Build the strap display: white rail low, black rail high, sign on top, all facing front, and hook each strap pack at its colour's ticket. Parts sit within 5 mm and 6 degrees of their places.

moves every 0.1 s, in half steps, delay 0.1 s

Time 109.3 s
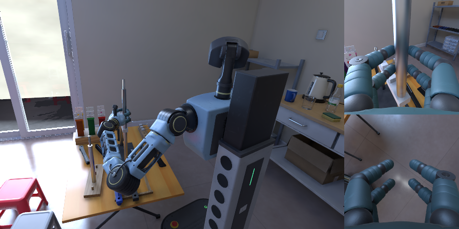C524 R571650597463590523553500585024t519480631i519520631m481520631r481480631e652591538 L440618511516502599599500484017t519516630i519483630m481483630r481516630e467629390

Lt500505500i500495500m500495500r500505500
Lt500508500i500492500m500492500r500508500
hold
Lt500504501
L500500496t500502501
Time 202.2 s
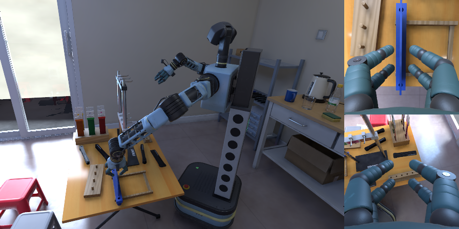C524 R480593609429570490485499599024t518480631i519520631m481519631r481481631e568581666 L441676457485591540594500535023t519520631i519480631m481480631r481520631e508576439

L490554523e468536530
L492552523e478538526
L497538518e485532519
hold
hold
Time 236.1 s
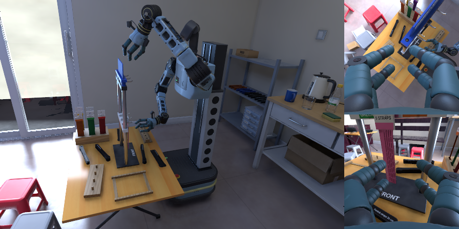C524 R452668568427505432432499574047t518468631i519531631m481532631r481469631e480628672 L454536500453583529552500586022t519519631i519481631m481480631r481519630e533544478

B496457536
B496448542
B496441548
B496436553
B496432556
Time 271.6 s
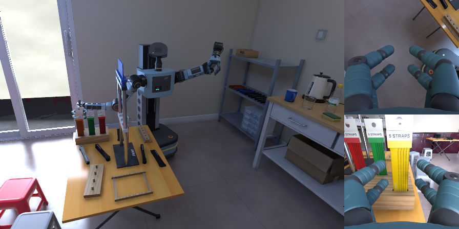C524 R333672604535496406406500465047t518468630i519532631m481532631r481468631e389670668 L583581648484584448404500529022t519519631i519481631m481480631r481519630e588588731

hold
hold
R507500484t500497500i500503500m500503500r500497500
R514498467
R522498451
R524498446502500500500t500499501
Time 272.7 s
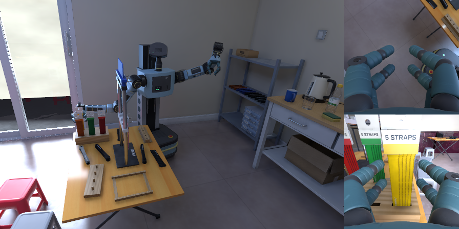C524 R339672592536497407407500464053t518465631i519534631m481534631r481466631e392672664 L583581648484584448404500529022t519519631i519481631m481480631r481519630e588588731

hold
hold
Rt500506500i500494501m500494501r500506501
Rt500502499i500496500m500496500r500504500
Rt500511498i500484497m500483497r500517497
Rt500505500i500495500m500495500r500505500
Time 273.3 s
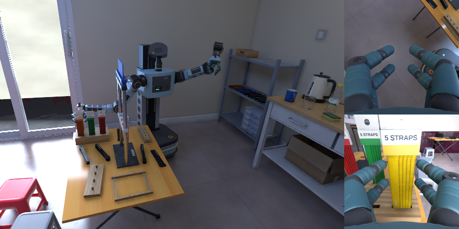C524 R339672591536497407407500464045t518469631i519530631m481530631r481470631e393672663 L583581648484584448404500529022t519519631i519481631m481480631r481519630e588588731

Ri500496500m500496500r500500501
Rt500506499i500490498m500489498r500512498
Rt500516495i500474491m500474491r500527491
Rt500525490i500463482m500463482r500539481
R500496502i500463483m500463482
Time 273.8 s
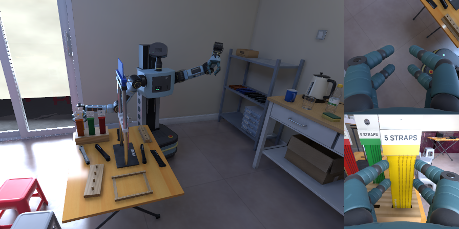C524 R339672591536497407407500464036t518474630i519526630m481526631r481474631e393672663 L583581648484584448404500529022t519519631i519481631m481480631r481519630e588588731

R500482502r500537482
R500464502t500522492m500463482
R500444504
R500432504
R500424504
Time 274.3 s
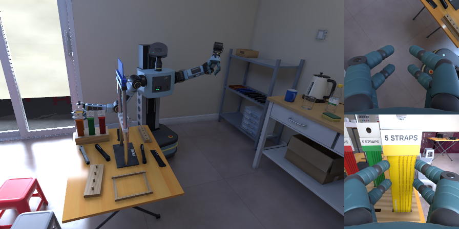C524 R339665591536497407407500464035t518474630i519526630m481526631r481474631e392672664 L583581648484584448404500529022t519519631i519481631m481480631r481519630e588588731

R502422504
R512420503498504500500
R522418502500506500500e516510499
R532422502500510500500
R534428503500510500500
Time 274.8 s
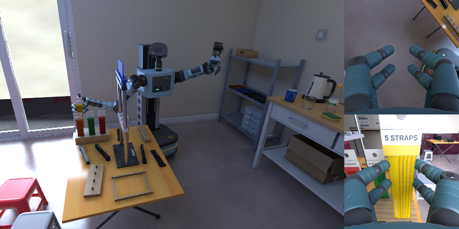C524 R341652592534498406406500466035t518474630i519526630m481526631r481474631e392672664 L583581648484584448404500529022t519519631i519481631m481480631r481519630e588588731

R526448504
hold
hold
hold
R500498500
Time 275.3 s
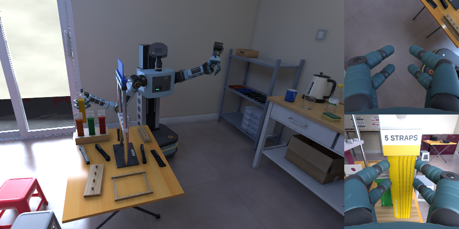C524 R344644592530498405405500470035t518474630i519526630m481526631r481474631e396674665 L583581648484584448404500529022t519519631i519481631m481480631r481519630e588588731

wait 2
B503503495
B507508487
B513515477
B519521468
B524526458
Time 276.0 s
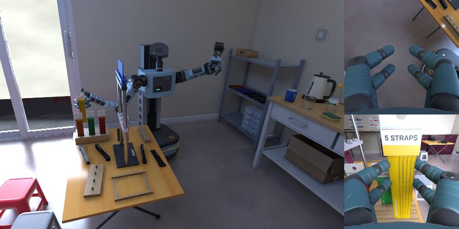C524 R344644596527497404404500473035t518474630i519526630m481526631r481474631e398674667 L584581643483584448405500532022t519519631i519481631m481480631r481519630e592589726

B529531450
B534535442
B538540435
B542543428
B545546423
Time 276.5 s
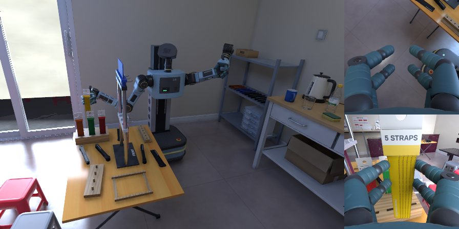C524 R348644619506497400400500494035t518474630i519526630m481526631r481474631e417674679 L593581616472584453414500551022t519519631i519481631m481480631r481519630e620588691

B548548419
B550550417
B552551415
B552551414
B551551414
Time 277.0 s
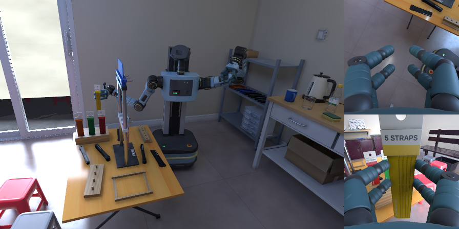C524 R359644647480497402402500520035t518474630i519526630m481526631r481474631e439674685 L594581579461584462430500572022t519519631i519481631m481480631r481519630e639588649

B550550416
B548549419
B546546423
B543543427
B539540433
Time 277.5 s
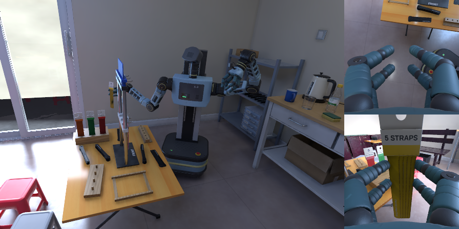C524 R381644675450497414414500550035t518474630i519526630m481526631r481474631e472674686 L583581536450584477457500590022t519519631i519481631m481480631r481519630e647588584

B534536441
B530532449
B525527457
B520521466
B514515475
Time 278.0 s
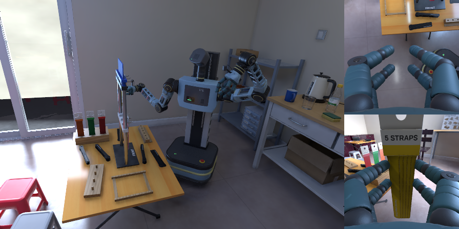C524 R399644688434498425425500566035t518474630i519526630m481526631r481474631e488674682 L570581513447584487475500597022t519519631i519481631m481480631r481519630e643588550

B508509485
hold
hold
hold
hold
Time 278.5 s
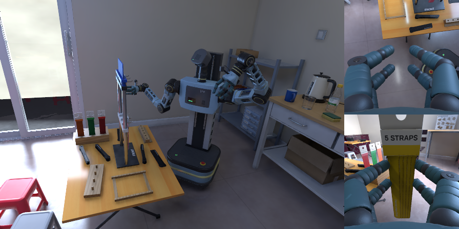C524 R402644691431497427427500569035t518474630i519526630m481526631r481474631e490674681 L567581509446584488479500598022t519519631i519481631m481480631r481519630e642588546

hold
hold
hold
R508496477500496500500
R514492447500490500500
R525486410502482500500
